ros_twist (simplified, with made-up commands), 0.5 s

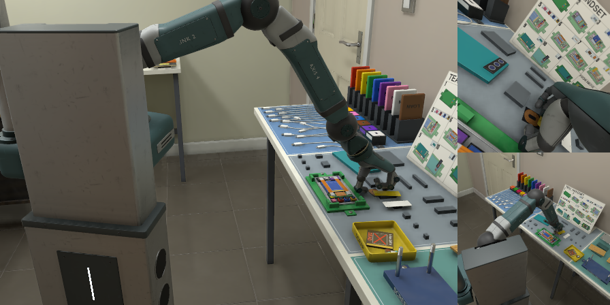R 296 -596 -2, 4 1 -100, 29 -96 0, 24, tips 16 20 106, 17 74 107, 6 44 74. Base. Camera -829 -454 573, 90 21 -38, 21 -98 -3

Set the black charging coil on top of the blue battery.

twist: {linear: {x: -0.001, y: -0.002, z: -0.003}, angular: {x: 0.00, y: 0.00, z: 0.00}}
gripper: {position: 0.019}
thumb: {thumb_x: 0.002, thumb_y: 0.010, thumb_z: -0.001}
index: {index_x: 0.002, index_y: -0.009, index_z: -0.001}
middle: {middle_x: 0.000, middle_y: 0.000, middle_z: -0.005}
cmd_vel: {linear: {x: 0.000, y: 0.000}, angular: {z: 0.000}}
